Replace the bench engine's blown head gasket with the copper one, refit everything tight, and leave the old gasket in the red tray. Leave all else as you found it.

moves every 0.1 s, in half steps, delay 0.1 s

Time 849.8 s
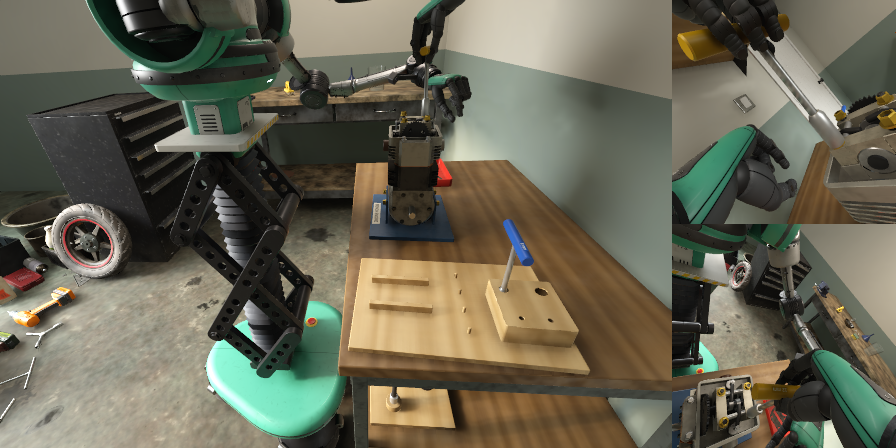C531 R554517461499600501436499576001t516546623i522559625m504565624r485569622l467615594e512480390 L577551465525580446470560575006t515468624i515438625m506456574r490460566l478461560e481541532

Rt502508496i499486494m501484493r503482493
R500494500500504502500
R507498489505516506500t501510495m501485493r502484492
R511500483509530507500t501517492m501485491r502484491
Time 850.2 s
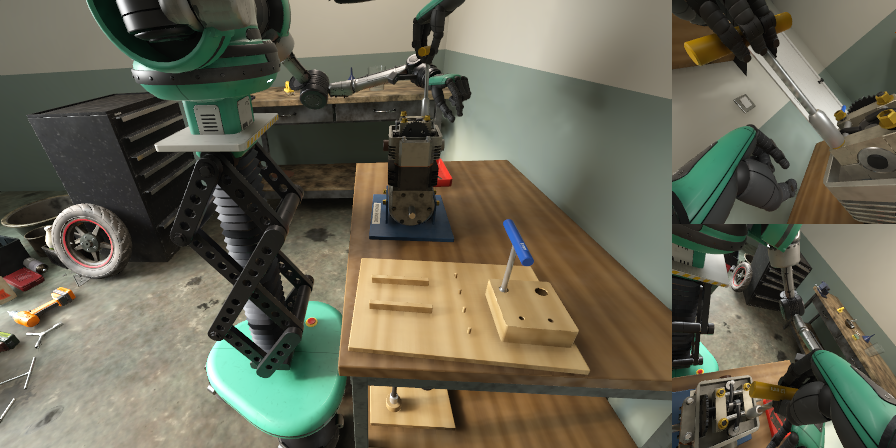C531 R554517462498600501436498577000t516539624i521550621m504557622r487558619l467615594e512481390 L577551465526580446470560574006t515468624i515438625m506456574r490460566l478461560e481540533

R507500485506546503500t501522491m501484490r502484490
R501498490502554500500t502525489m500486491r502484490e498500416
R495498494502558500500r502485490e494492416
R495498494502560500500
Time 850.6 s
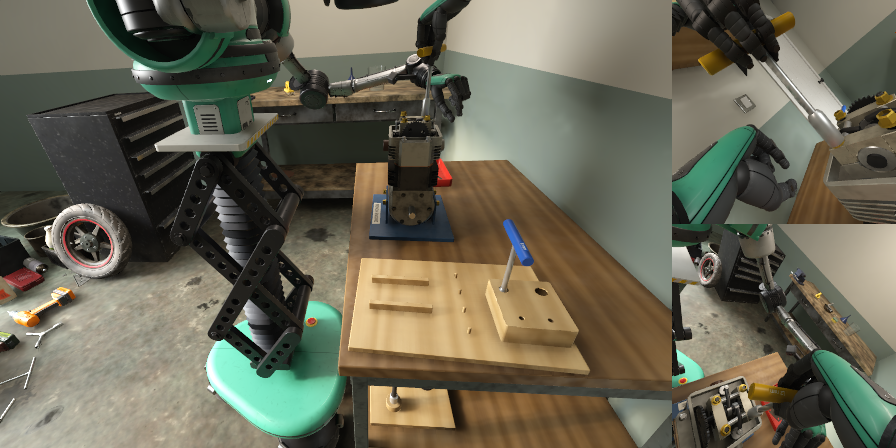C531 R555517461496600505457494590000t515539623i521548621m504555621r488553616l467615594e512482379 L577551465526580446470560574006t515468624i515438625m506456574r490460566l478461560e481541533

R498496496500560498500
R498496496500558498500
R496496496502548498500
R497496494502536498500
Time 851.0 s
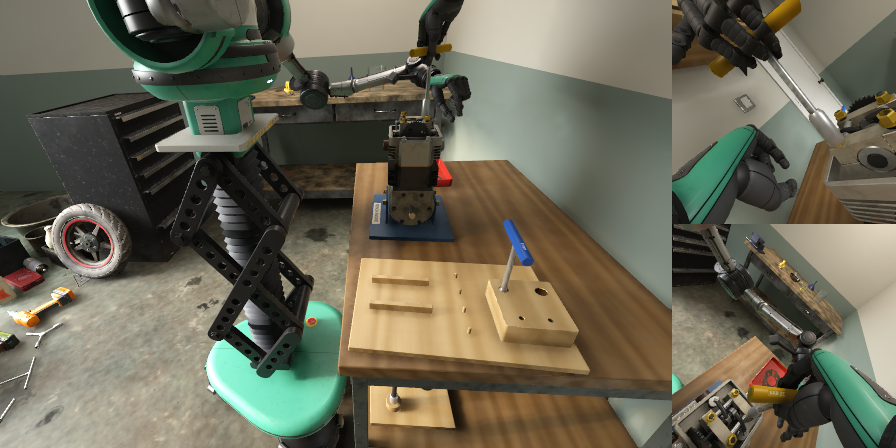C531 R554518461498600506493494600000t515539623i521548621m506555620r489553615l467615594e511480367 L577551465526580446470560574006t515468624i515438625m506456574r490460566l478461560e481541533

hold
R499496494500512498500
hold
hold
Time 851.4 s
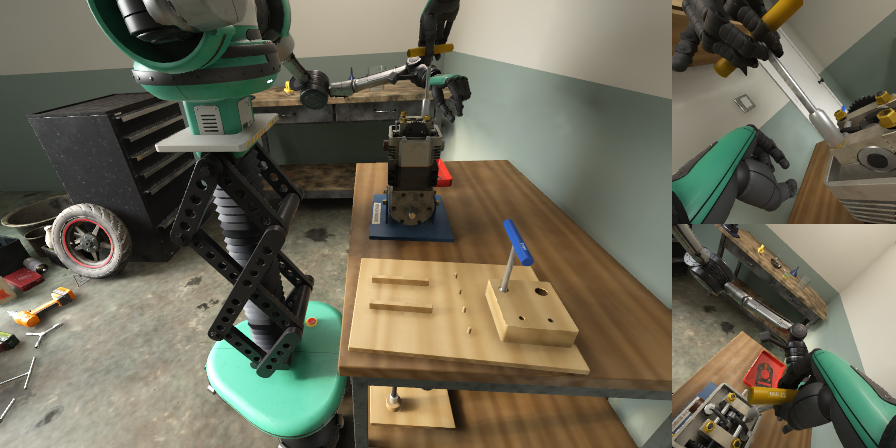C531 R554518462498600507506493600000t515539623i521548620m506555620r489553615l467615594e510479364 L577551465526580446470560574006t515468624i515438625m506456574r490460566l478461560e481541533

R504500502494516501500e499480506
R507504511490528503500
R505504512492536503500
R504504504496536500500
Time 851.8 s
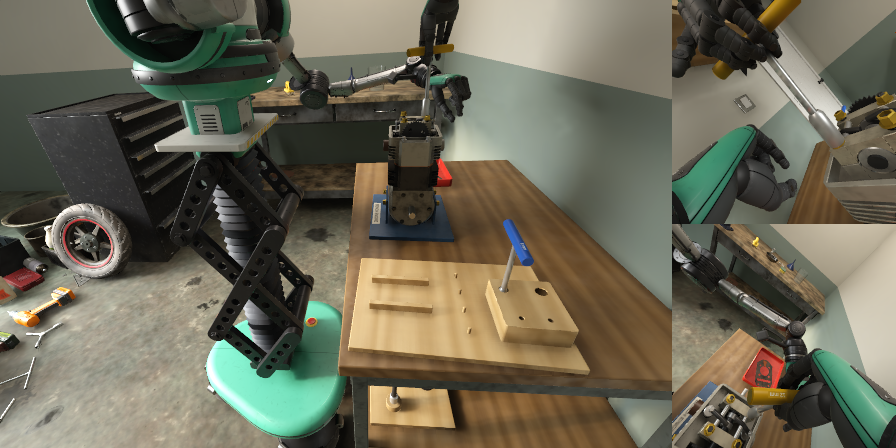C531 R554518463498600504513497599000t515538623i521548620m506555620r489553615l467615594e510476366 L577551465526580446470560574006t515468624i515438625m506456574r490460566l478461560e481540532

R504504498500524500500
R504504496500514500500
hold
hold
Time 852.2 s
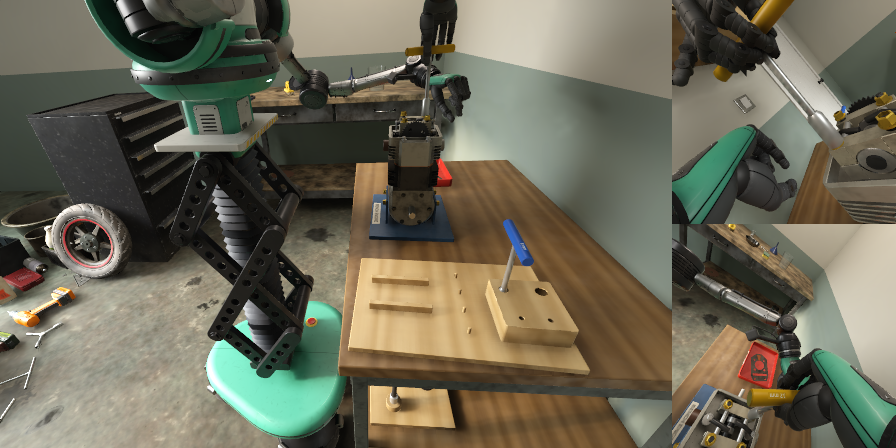C531 R554518464497600503527498596000t514538623i521547620m506555620r489553615l467615594e509474365 L577551465526580446470560574006t515468624i515438625m506456574r490460566l478461560e481541532

R504504498500514500500e496484496
R504504498500522500500
R504504498500526500500
R504504498500526500500
